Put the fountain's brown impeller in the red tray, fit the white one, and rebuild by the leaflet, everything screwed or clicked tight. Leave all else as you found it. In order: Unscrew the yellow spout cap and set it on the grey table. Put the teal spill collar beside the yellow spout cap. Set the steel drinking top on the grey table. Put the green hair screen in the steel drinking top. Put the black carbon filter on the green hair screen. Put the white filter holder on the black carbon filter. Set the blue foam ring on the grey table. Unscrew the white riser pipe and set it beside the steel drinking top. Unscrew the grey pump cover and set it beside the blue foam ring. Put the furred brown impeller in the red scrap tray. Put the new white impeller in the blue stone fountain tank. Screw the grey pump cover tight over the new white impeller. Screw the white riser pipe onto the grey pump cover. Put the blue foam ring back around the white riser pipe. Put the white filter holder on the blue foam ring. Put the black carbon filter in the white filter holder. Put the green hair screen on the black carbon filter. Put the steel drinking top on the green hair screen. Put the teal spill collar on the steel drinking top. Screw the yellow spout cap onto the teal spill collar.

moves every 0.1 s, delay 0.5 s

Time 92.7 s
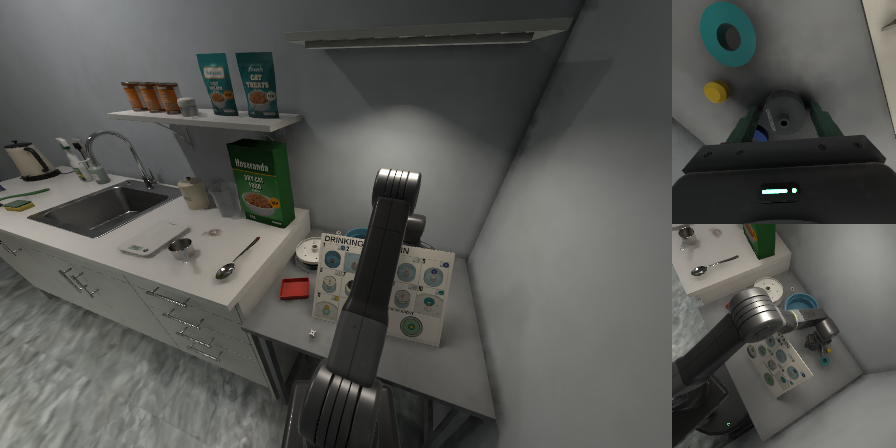C535 R575680424500600500432500427072e535560367

R495464501500501500468
R492467503500507500500
R488473505500514500500
R484477508500517500500
R482479509500517500500
R480484509500516500500
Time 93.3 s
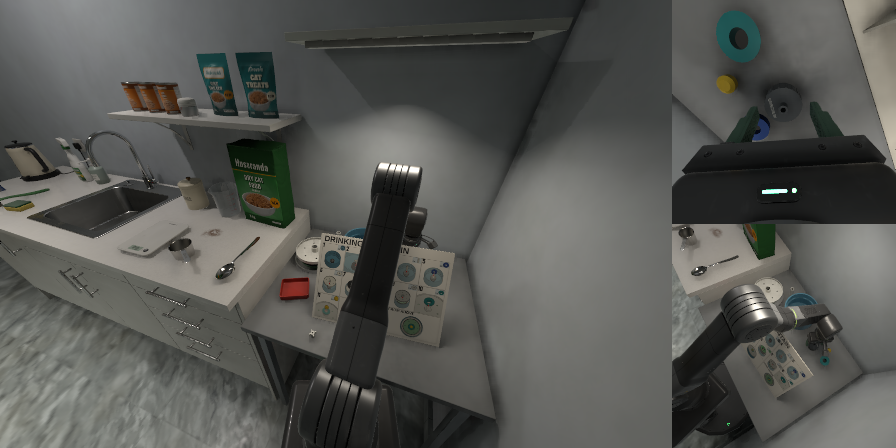C535 R574666425500600500431500428072e533553363

R480488509500515500500
R480491509500516500500
R480494510500517500500
R478497511500517501500
R475499511500517501500
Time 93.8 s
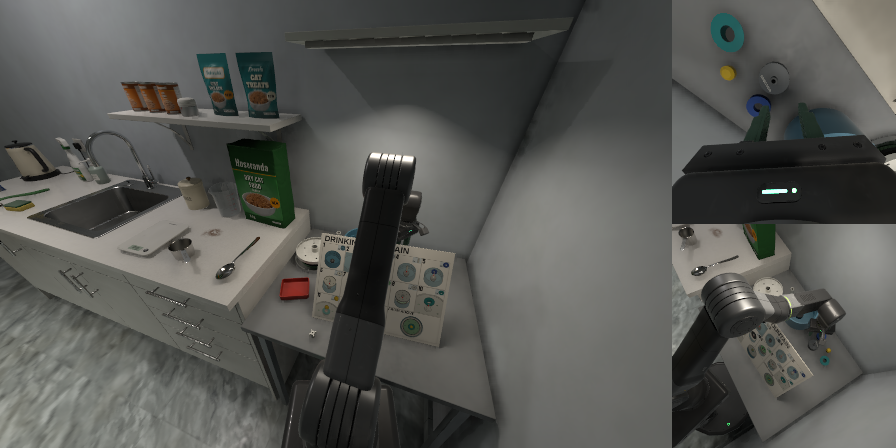C535 R564656430500600500412500453040e527548360

R474499512500517500500
R474498513500517500500
R474498513501517500500
R475499512501518500500
R475499511500517500500
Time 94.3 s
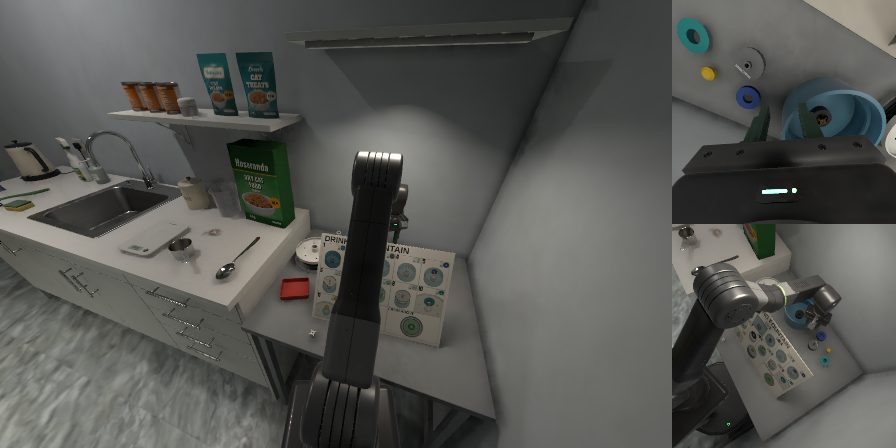C535 R554654435500600500402500481040e521548362

R477499511500516500500
R482500509500515500500
R486501506500513500500
R490505504
R492507503
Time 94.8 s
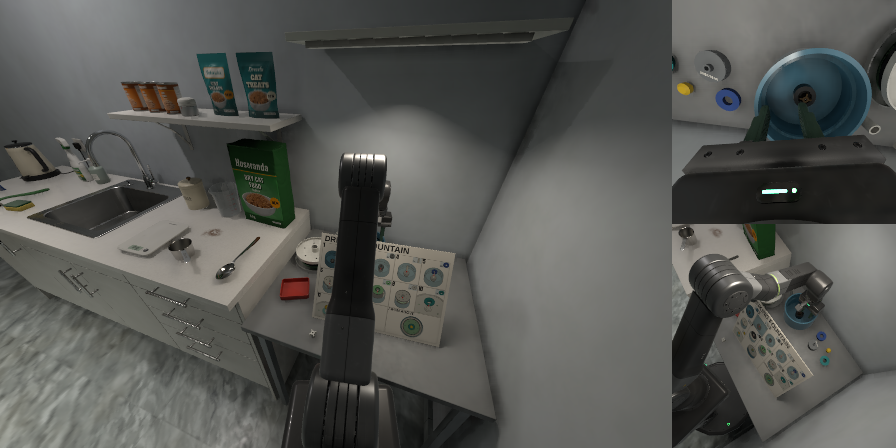C535 R540653443500600500401500514040e513550365

R496505501
R499501500
R500499499
hold
R500500499
